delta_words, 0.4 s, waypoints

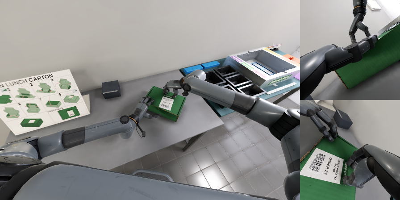R 131 547 472, -3 100 4, -80 -5 60, 33, tips 17 22 124, 26 71 125, 6 71 125, -15 72 121. L -10 589 394, 34 71 61, -32 70 -64, 44, tips 110 -45 67, 29 -103 124, 6 -107 125, -18 -107 121. Base. Head 8 52. Camera 1444, 0 79 61, 100 0 0

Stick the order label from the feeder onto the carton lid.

R left 13 down 8 near 33 tipnear 2 cw 2 tipright 2 close 1t500500500i500500501m500499499r499501500 L left 3 down 11 away 1 tipaway 0 open 1t500500500i501494498m500500501r500500500 B500500499
